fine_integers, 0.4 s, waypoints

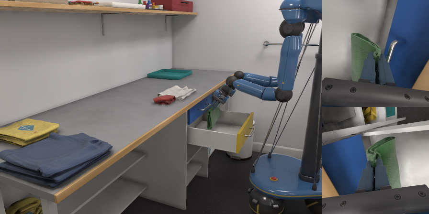R 514 -48 714, 54 1 -84, -84 -1 -54, 8. L 512 163 714, 54 0 -84, 84 0 54, 10. Base. Camera -27 1920 1273, 45 -85 -29, -89 -46 -2
51407,-4796,71431,-19126,18876,-5494,789,51209,16298,71432,18970,19077,5549,965,0,0,0

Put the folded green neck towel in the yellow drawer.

52789,-4825,66853,-19058,18807,-5581,494,52539,16370,66867,18898,19023,5653,496,-46,-17,1
